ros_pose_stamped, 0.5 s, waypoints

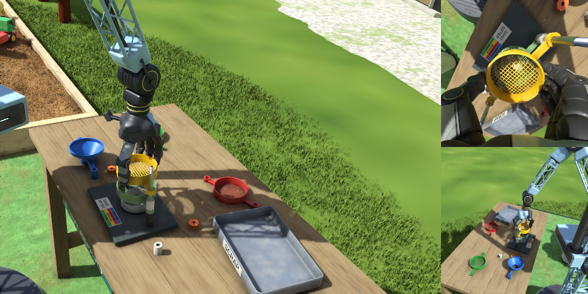R 395 406 919, 0 0 -100, -20 98 0, 109, tips 0 -67 176, 30 59 178, 0 65 178, -30 58 178. Base. Camera 1096 -392 1652, -41 75 -52, 83 54 12
pose: {position: {x: 0.3945, y: 0.4061, z: 0.9195}, orientation: {x: -0.101, y: 0.995, z: -0.002, w: 0.001}}
gripper: {position: 0.1086}
thumb: {thumb_x: 0.0000, thumb_y: -0.0665, thumb_z: 0.1765}
index: {index_x: 0.0303, index_y: 0.0591, index_z: 0.1784}
middle: {middle_x: 0.0000, middle_y: 0.0654, middle_z: 0.1780}
ring: {ring_x: -0.0303, ring_y: 0.0584, ring_z: 0.1784}
base: {forward: 0.0000, left: 0.0000, turn_left: 0.000}

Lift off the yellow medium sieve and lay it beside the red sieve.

pose: {position: {x: 0.3958, y: 0.4116, z: 1.0185}, orientation: {x: -0.110, y: 0.994, z: 0.001, w: 0.000}}
gripper: {position: 0.0936}
thumb: {thumb_x: 0.0000, thumb_y: -0.0451, thumb_z: 0.1764}
index: {index_x: 0.0303, index_y: 0.0488, index_z: 0.1784}
middle: {middle_x: 0.0000, middle_y: 0.0475, middle_z: 0.1780}
ring: {ring_x: -0.0303, ring_y: 0.0480, ring_z: 0.1783}
